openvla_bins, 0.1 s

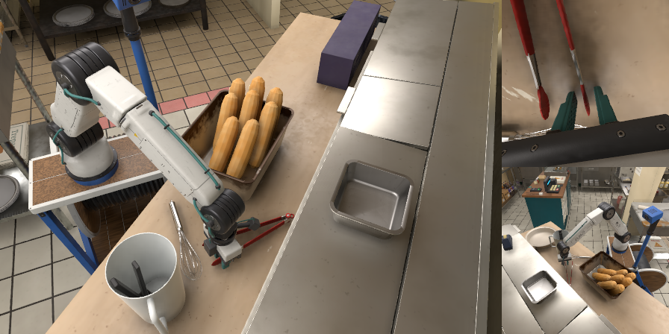R -79 251 962, -7 68 73, 56 63 -54, 28. Camera 912, -1 -65 -76

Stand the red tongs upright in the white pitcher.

128 128 128 128 128 128 0
